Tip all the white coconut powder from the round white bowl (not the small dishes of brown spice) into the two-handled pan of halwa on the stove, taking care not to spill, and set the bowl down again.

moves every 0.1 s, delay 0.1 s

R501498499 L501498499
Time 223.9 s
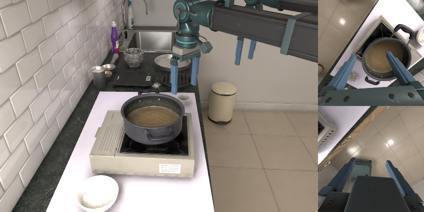C533 R584603495500600500575500567080e600540476 L521603439500600500425500434079e537540419

L496498494501495500500
L488498487502488500500
L478498475504478500500
L468497464505467499500
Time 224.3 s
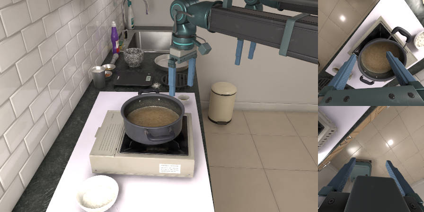C533 R584603495500600500575500567080e600540476 L517603435500600502434501425079e535540416

L462497455506459499500
L461497452507457499500
L463496449507456498500
L463496447508455498500
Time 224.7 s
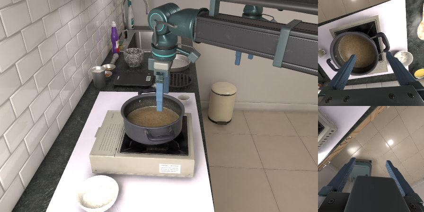C533 R584603495500600500575500567080e600540476 L501603416498599511487510401079e524540396

L466496447508457498500
L469495448508458497500
L475496455507464497500
L483496467505474498500
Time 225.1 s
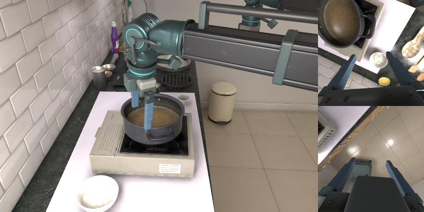C533 R584603495500600500575500567080e600540476 L487602394493598520548521415079e514540371

L492497481503485499500
L498498492
L500498498500499500500
hold
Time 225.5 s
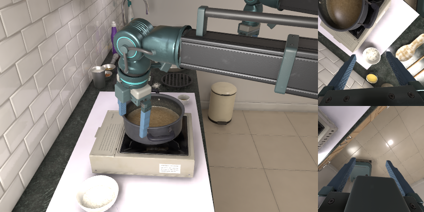C533 R584603495500600500575500567080e600540476 L483601387490597522564523427079e512540362

hold
hold
L502498500
L503498500
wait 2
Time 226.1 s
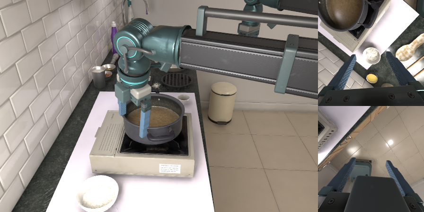C533 R584603495500600500575500567080e600540476 L483601387490597522564523426079e512540362

hold
L498496501503496500500
L494494503508490500494
L488489505514483500500
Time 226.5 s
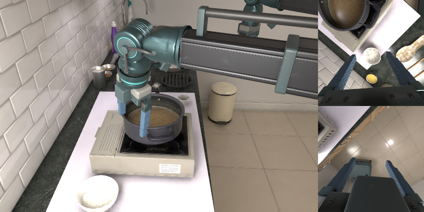C533 R584603495500600500575500567080e600540476 L483601388489596524567525430079e512540361

L482484507519477499489
L477479507524471497500
L473474504527468495495
L471469500529467494500
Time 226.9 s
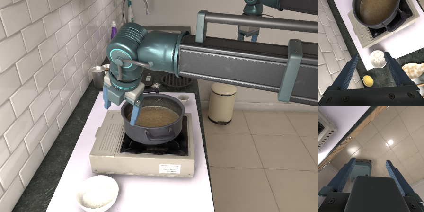C533 R584603495500600500575500567080e600540476 L474594391479586546587538468064e511540353

L469465495530468494495
L469463490531468492500
L469461485532469491495
L468459479532469490500
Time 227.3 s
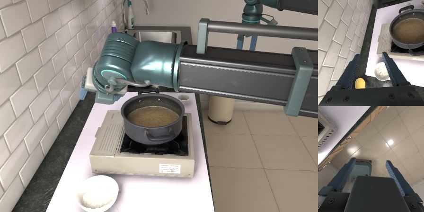C533 R584603495500600500575500567080e600540476 L460581388461565565592528528054e509540340

L468459474533470490496
L472462471531473490500
L476466470529477491500
L482473474522483493500
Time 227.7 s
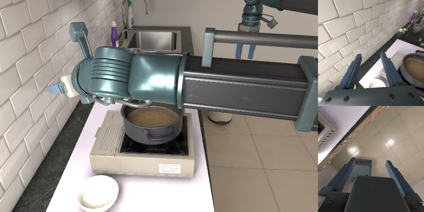C533 R584603495500600500575500567080e600540476 L447566377440540569573492568049e510540329

L489482483515489496500
L495490491507494498500
L500495497502498500497
L502497500500500501497
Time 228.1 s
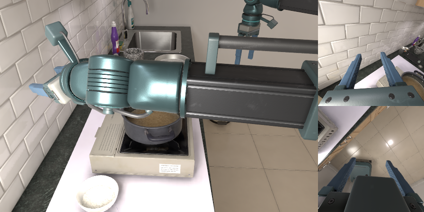C533 R583603495500600500575500567080e600540476 L442560370432531566561474575049e510540323

L502497500500500500497
hold
hold
hold
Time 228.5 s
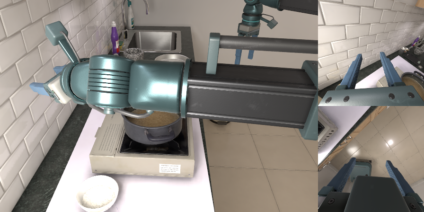C533 R583603495500600500575500567080e600540476 L443560370432531567561474575046e510540323

hold
R501499500 L501499500
R501501500 L501501500
R501505500e500507500 L502505500e500507501
R501509499e500511500 L502508499e500511500
R501513499e500515500 L502512499e500515500
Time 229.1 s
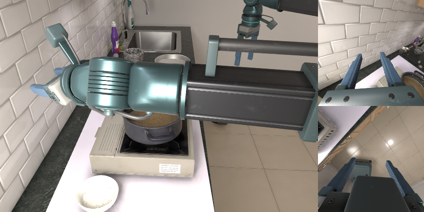C533 R583604495500600500575500567080e600541476 L442561371432531566561474575046e510541323

R501516499e500518500 L501515499e500518500
R502520500e500520500 L501519500e499520501
R502523500e500522500 L501522500e499522501
R501525500e500523500 L502525500e499523501
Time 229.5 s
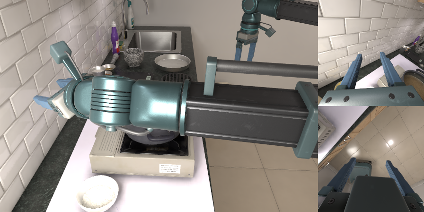C533 R583611495500600500575500567080e600548476 L442568370432531567561474575046e510548323

R501527499e500522500 L502526499e499522501
R501527499e500522500 L501525499e499522501
R501527500e500522500 L501523499e499522501
R501528500e500522501 L502523500e500522501
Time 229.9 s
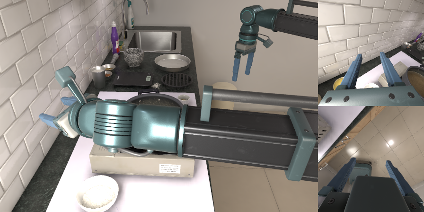C533 R583622495500600500575500567080e600559476 L442580370433533566561474575046e510559323

R502528500e500523500 L502523500e500523501
R502527499e500522500 L501523500e499522501
R501527500e500522500 L501522499e499522500
R501527500e499523500 L501523499e500523500
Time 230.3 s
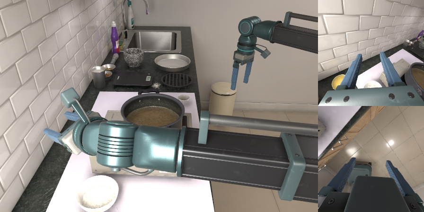C533 R584631495500600500575500567080e600568476 L443589371433533566561474575046e510568324

R501527500e500522500 L502523499e500522501
R501527499e500522500 L502523500e500522501
R501527499e500522500 L501523500e500522501
R501528499e500522500 L501523500e499522501
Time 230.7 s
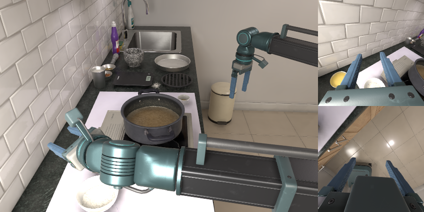C533 R583642495500600500575500567080e600579476 L443600370433533566561474575046e510579323

R501528500e500522500 L501523499e500522501
R501528500e500522501 L502523499e500522501
R501526500e500522500 L502522500e500522500
R501527500e500522500 L501522500e500522501
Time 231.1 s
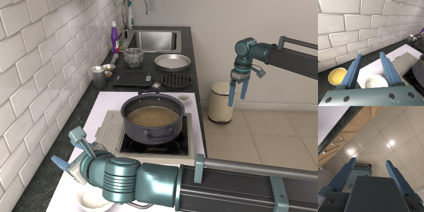C533 R583652495500600500575500567080e600589476 L443610370433533566561474575046e510589323

R501527500e500522500 L501522500e499522501
R501528499e500522500 L501523499e499522501
R502527499e500522500 L501523499e500522501
R501527500e500522500 L501522499e500522500
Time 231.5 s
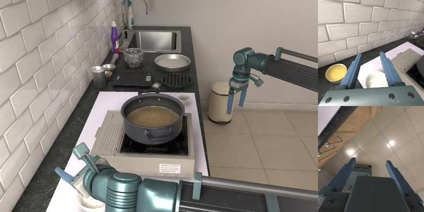C533 R583662495500600500575500567080e600599476 L443620370433533566561474575046e510599323

R501527500e500522501 L501523500e500522501
R501528500e500522500 L502523500e500522501
R501527499e500522500 L502523500e500522501
R501528500e500522500 L501523499e500522501
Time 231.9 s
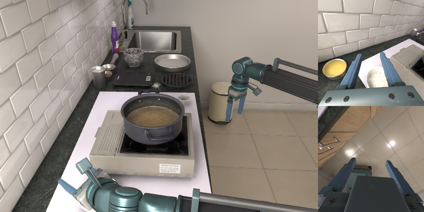C533 R584671495500600500575500567080e600609476 L443630370433533566561474575046e510609324

R501527500e500522500 L501523499e499522501
R501527500e500522500 L501522500e500522501
R501526499e500522500 L501521500e500522501
R501526499e500523500 L501521500e500523500
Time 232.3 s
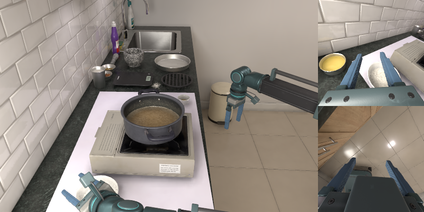C533 R584681495500600500575500567080e600618476 L443639370433533566561474575046e510618323

R501523500e500522500 L501519499e500522500
R501518500e500520500 L501515499e501520500
R501513500e500515500 L501510500e500515500
R501507499e500509500 L501506500e500509501
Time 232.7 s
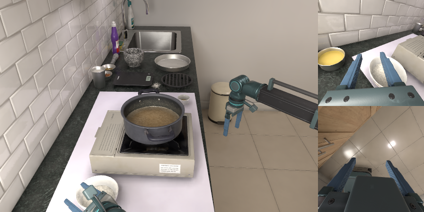C533 R584691495500600500575500567080e600628476 L443648370432531566561474575046e510628323

R501503500e500505500 L502502500e500505501
hold
R501498500
hold
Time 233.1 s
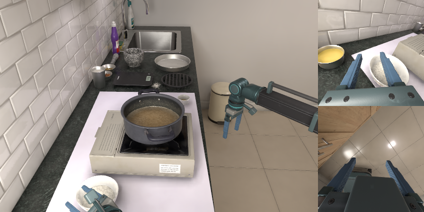C533 R584694495500600500575500567080e600631476 L443651371432531567561474575046e510631323

L501498499
hold
L500500500
L500504502498501498500
L500510504496502496500
L499517506494502493500
L498521507493503491500
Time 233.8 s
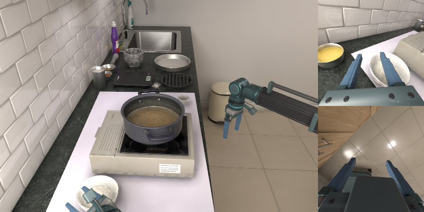C533 R584694495500600500575500567080e600631476 L442653371434535567562474575046e508631324

L498522507492503490500
L499521506492503491500
L500515505494503493500
L500509503496502496500
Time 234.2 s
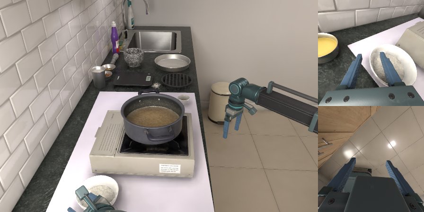C533 R584694495500600500575500567080e600631476 L441663374442550564561474575046e502631328

L501503501498501498500
hold
L501498500
L501498500500500500460
